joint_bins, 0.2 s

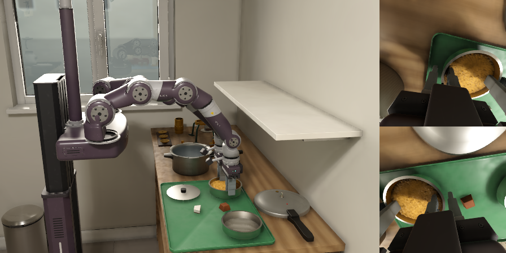R joints 1 65 14 65 0 35 -3, 562 -203 907, 2 0 -100, 3 -100 0, 27. L joints -27 81 3 43 -1 51 29, 560 -65 907, 2 0 -100, 2 -100 0, 26. Torso joints 842. Base. Camera 174 -1520 1601, 16 94 -29, 99 -16 0

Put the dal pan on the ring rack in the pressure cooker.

128 130 127 126 128 129 128 0 128 131 127 126 128 129 128 0 128 128 128 128
